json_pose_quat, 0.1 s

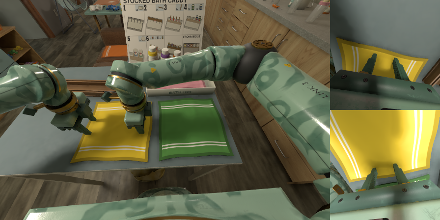R 385 67 24, -1 0 -100, 100 -6 -1, 46. L 395 261 22, 1 0 -100, 100 -5 1, 46. Base. Head -4 55. Camera 173 -5 410, 57 -4 -82, -7 -100 0
{"right": {"position": [0.385, 0.067, 0.024], "rotation": [0.002, -0.727, -0.686, 0.002], "gripper": 0.046}, "left": {"position": [0.395, 0.261, 0.022], "rotation": [0.004, 0.725, 0.689, 0.002], "gripper": 0.046}, "base": [0.000, 0.000, 0.000], "head": [-0.069, 0.958]}

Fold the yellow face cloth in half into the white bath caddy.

{"right": {"position": [0.384, 0.067, 0.021]}, "left": {"position": [0.395, 0.260, 0.020]}, "head": [-0.066, 0.958]}
